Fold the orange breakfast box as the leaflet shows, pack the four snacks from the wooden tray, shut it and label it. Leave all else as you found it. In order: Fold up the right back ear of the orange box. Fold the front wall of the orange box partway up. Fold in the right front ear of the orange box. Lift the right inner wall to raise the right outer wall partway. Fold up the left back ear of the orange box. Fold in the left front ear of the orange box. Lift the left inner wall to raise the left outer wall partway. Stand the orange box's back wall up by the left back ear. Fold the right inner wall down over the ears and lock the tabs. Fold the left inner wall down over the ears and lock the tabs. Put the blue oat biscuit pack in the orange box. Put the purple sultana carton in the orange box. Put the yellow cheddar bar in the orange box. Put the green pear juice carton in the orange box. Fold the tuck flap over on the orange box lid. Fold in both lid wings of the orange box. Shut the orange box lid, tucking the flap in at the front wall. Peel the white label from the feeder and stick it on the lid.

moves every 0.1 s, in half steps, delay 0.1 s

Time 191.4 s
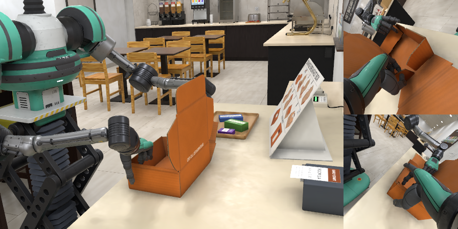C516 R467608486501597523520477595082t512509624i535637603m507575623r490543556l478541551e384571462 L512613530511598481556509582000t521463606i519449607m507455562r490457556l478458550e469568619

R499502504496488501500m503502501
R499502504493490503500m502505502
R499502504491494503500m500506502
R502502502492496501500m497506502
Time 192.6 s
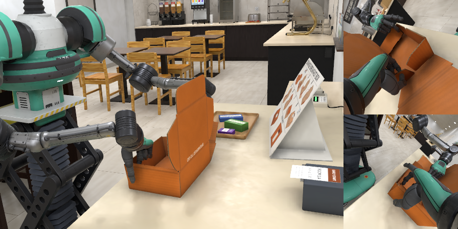C516 R467609487498599517512484598082t512509624i535637603m507575624r490543556l478541551e386570461 L512613530511598481556510582000t521463606i519449607m507455562r490457556l478458550e469568619

Rt502514501i492498503m498497500
Rm497495501
Rt501514501i492494506
Rt502514499i495492506m497495501
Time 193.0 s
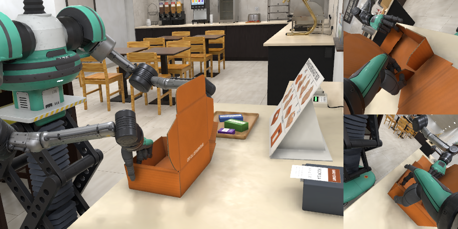C516 R466609487498599517512484598067t514523625i527634607m505574625r490543556l478541551e386570461 L512613530511598481556509582000t521463606i519449607m507455562r490457556l478458550e469568619

Rt501510499i497492506m497495501
Rt502509499i498491506m497495501
Rt503513498i499491506m499493500
Rt504514497i499491505m501492498
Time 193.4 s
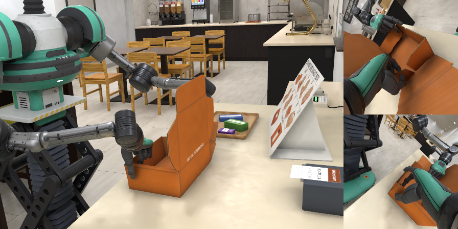C516 R466608487498599517512484598056t515528625i524624614m502574627r490543556l478541551e386570461 L512613530511598481556509582000t521463606i519449607m507455562r490457556l478458550e469568619

Ri499491505m502493498
Rt504513498i497490505m503494498
Rm503495498
hold
hold
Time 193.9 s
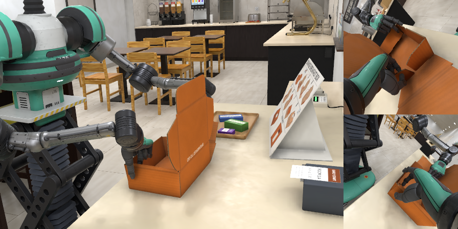C516 R466608487498599517512484598054t516529626i525621616m505574626r490543556l478541551e387570461 L512613530511598481556509582000t521463606i519449607m507455562r490457556l478458550e469568619

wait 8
Rt499492499i500500501m500502500
Rt500490499i500500501m500503500
Rt500490499i500499500m500504500
Rt500493499
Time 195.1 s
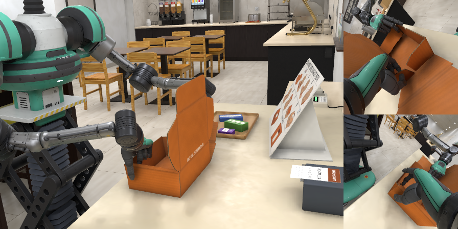C516 R466609487498599517512484598064t516520625i526622617m505577626r490543556l478541551e386570461 L512613530511598481556509582000t521463606i519449607m507455562r490457556l478458550e469568619

Rt500499500m500499500
Rt500502500i499500499m500497500
Rt500503501m500494501
Rm500494501
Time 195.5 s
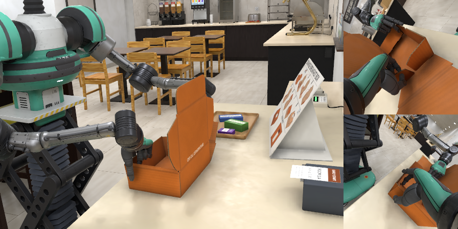C516 R466609487498599517512484598063t516520625i526619618m505577627r490543556l478541551e386570461 L512613530511598481556509582000t521463606i519449607m507455562r490457556l478458550e469568619

Rm501493499
Lt500481487i504517488
Ri499502498m501497498
Ri499502498m500500498
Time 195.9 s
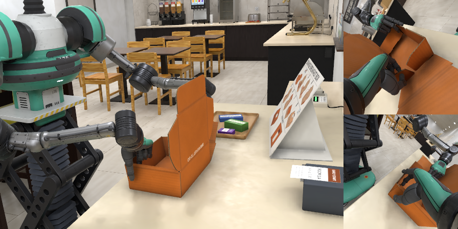C516 R466609487498599517512484598060t516521626i526619618m506573627r490543556l478541551e386570461 L512613530511598481556509582000t521463606i519449607m507455562r490457556l478458550e469568619

Ri499502498m499502498
Ri495491505m498504499
Rm498504501
hold
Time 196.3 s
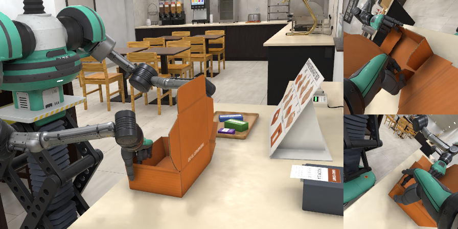C516 R466609487498599517512484598059t516521626i523612622m504578625r490543556l478541551e386570461 L512613530511598481556509582000t521463606i519449607m507455562r490457556l478458550e469568619

Rm500498502
Ri499498501m502495502
Rm503495501
Rm503493500
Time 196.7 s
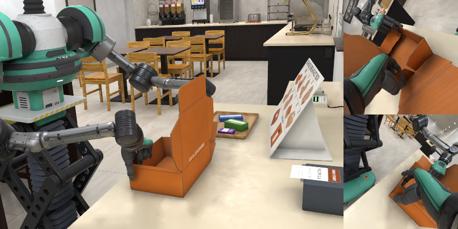C516 R466609487498599517512484598057t516521626i522611622m505576628r490543556l478541551e386570461 L512613530511598481556509582000t521463606i519449607m507455562r490457556l478458550e469568619

Rm502494498
Rm500498498
Rm498503499
Rm497505499
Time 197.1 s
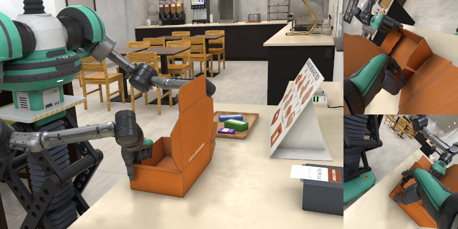C516 R466609487498599517512484598057t516521626i522611622m506574627r490543556l478541551e386570461 L512613530511598481556509582000t521463606i519449607m507455562r490457556l478458550e469568619

Rm497505499
Rm497503499
Rm498500500
Rm500496501
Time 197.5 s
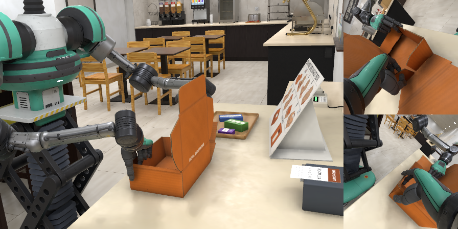C516 R466609487498599517512484598059t516521626i522611622m502579626r490543556l478541551e386570461 L512613530511598481556509582000t521463606i519449607m507455562r490457556l478458550e469568619

Rt501513499i500501500m502498501
Rt501516498i499499500m503494500
Rt501517498i498498501m503493500
Rt501520496i498498501m503492499
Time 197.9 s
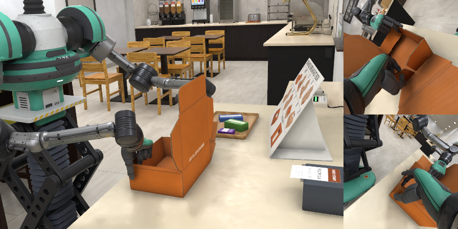C516 R466609487498599517512484598050t517528626i522611622m505575627r490543556l478541551e386570461 L512613530511598481556509582000t521463606i519449607m507455562r490457556l478458550e469568619

Rt501520496i497500500
Rt500520495m500497498
Rt499520495i498498501m498500499
Rt497517495i499495502m497503499
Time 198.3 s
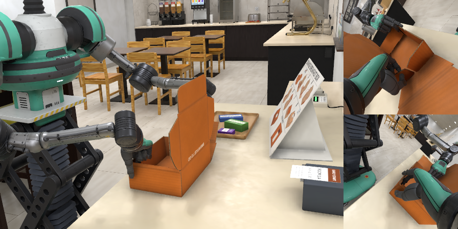C516 R466609486498599516512484598041t518537625i521613621m506573626r490543556l478541551e386570461 L512613530511598481556509582000t521463606i519449607m507455562r490457556l478458550e469568619

Rt496512496i499493503m497504499
hold
hold
Rt495498499i500499500m502497502
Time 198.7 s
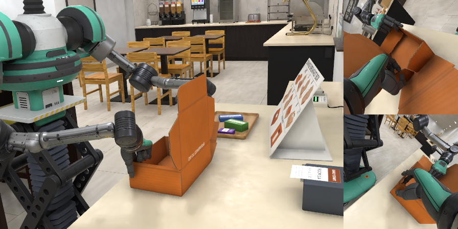C516 R466609486498599516512484598041t517538625i521610623m503578625r490543556l478541551e386570461 L512613530511598481556509582000t521463606i519449607m507455562r490457556l478458550e469568619

Rt493494500i501501500m503495502
Rt492492500i501503499
Rt494496499m502495501
Rt496500499i499504498m501497500
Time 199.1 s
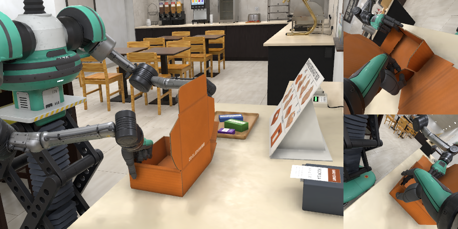C516 R466609487498599516512484598048t510529625i523611622m506574627r490543556l478541551e386570461 L512613531511598481556509582000t521463606i519449607m507455562r490457556l478458550e469568620

Rt500507498i497503498m500499499
hold
L498512500
Rt505518496i500499501m497503499 L498514500
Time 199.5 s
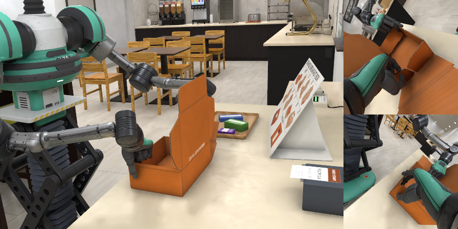C516 R466609487498599516512484598047t509531625i521612622m506574627r490543556l478541551e386570461 L512613530511598481556509582000t521463606i519449607m507455562r490457556l478458550e469568619

R502500500500504500500t506519496m497504499 L498516502
R502500500500506500500t506519496i501498501m497504499
R502500500500510500500t505518494i499494502m498501499 L498518502
R502500502500514500500t504515495i498492503m500496499
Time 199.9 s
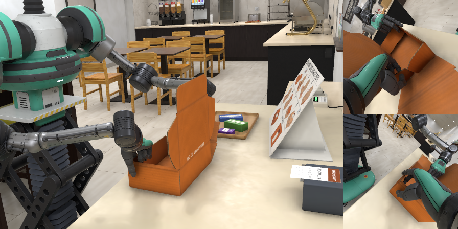C516 R466609487499599516516484597042t514540624i523613621m503580626r490543556l478541551e385570461 L512613530511597481556510582000t521463606i519449607m507455562r490457556l478458550e469568619

R502498502500518500500t503511496i496493502m503493500
R502500502500518500500
R504500501498518500500
R504500501498518500500t500498500i497496502m500496500
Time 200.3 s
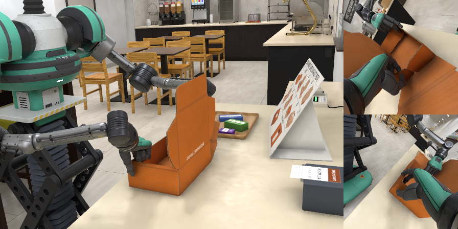C516 R466609487501599516526484595038t515540624i524609622m505577626r490543556l478541551e381571461 L512613530511597481556510582000t520463606i519449607m507455562r490457556l478458550e469568619

R506498501500518500500t500495500i494496502m500495500
R506500501500518502500t500493501m500494500
R506502499500514502500t500496500
Rt501502499i494503498m500498499
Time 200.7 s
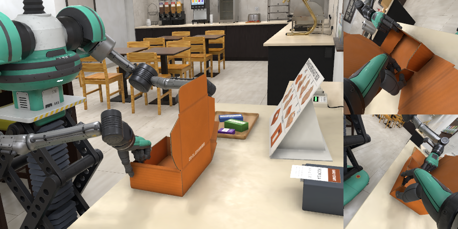C516 R466608487502599516535484592041t514533625i523605625m505573627r490543556l478541551e378572461 L512613530512597481556510582000t520463606i519449607m507455562r490457556l478458550e469568619

Rt502507498i494509496m499501499
Rt503513497i494507497m499504499
Rt503519495m500505499
Rt503519494i494506497m501505500
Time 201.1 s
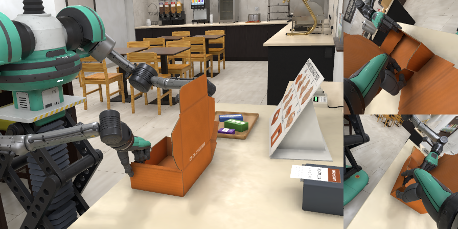C516 R465609486502599516535484592040t515538624i522609623m504577626r490543556l478541551e377572461 L512613530512597481556509582000t520464606i519449607m507455562r490457556l478458550e469568619

Rt503519494i494507496
Rt503516495m501498502
Rt502512496m501495502
Rt502515495m499493500
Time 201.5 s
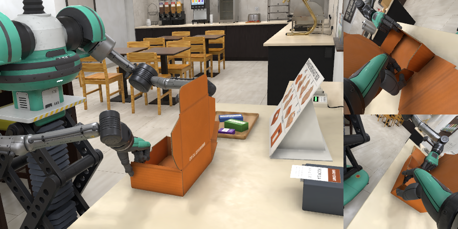C516 R465609486502599515535485592040t516541624i522613621m506578627r490543556l478541551e377572461 L513613530512597481556509583000t520464606i519449607m507455562r490457556l478458550e469568619

Rm498494500
hold
Rt501514495
hold
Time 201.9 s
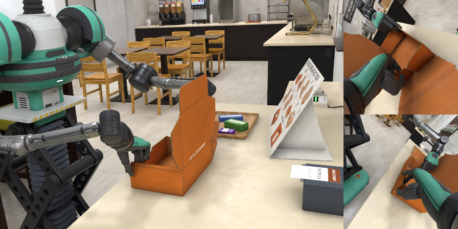C516 R465609486502599515535485592039t516541624i522613621m504577628r490543556l478541551e378572461 L513613530512597481556509583000t520464606i519449607m507455562r490457556l478458550e469568619

Rt501512496
Rt500512496
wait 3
R509502506
R509500508
R511500510
R511500510
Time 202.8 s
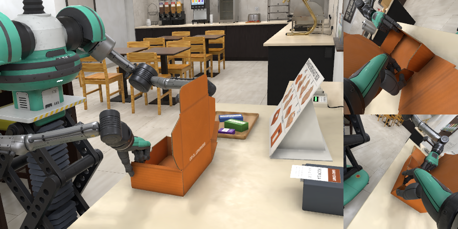C516 R465609487502599515535485592039t515540625i521612622m504576628r490543556l478541551e378572461 L513613530512597481556509583000t520464606i519449607m507455562r490457556l478458550e469568619

R512500512
R510500512500502500500
R511500510
R509500506502502500500
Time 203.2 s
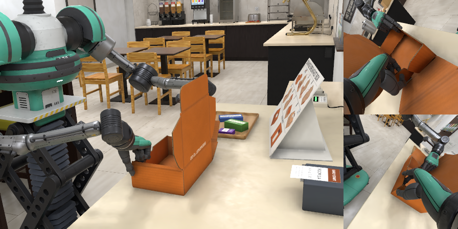C516 R466609488502599515535486593039t514540625i521612621m504576628r490543556l478541551e378572461 L513613530512597481556509583000t520464606i519449607m507455562r490457556l478458550e469568619

Lt499481488i504517486
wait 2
R507500505t500507497i495503498
R506500503500502500500t499505497i495504497
R504500501500500500500
